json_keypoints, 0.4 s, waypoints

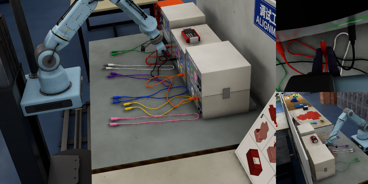R 656 117 58, 39 0 -92, -1 -100 -1, 11. Base. Camera 380 -1637 889, 5 86 -51, 99 -13 -11
{"arm": {"points": [608.6, 116.8, 167.9, 656.0, 132.7, 57.8, 655.8, 101.8, 57.6]}, "base": [0.0, 0.0, 0.000]}

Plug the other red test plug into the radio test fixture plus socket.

{"arm": {"points": [629.8, 116.5, 168.8, 677.6, 126.6, 58.8, 677.6, 106.6, 58.7]}}
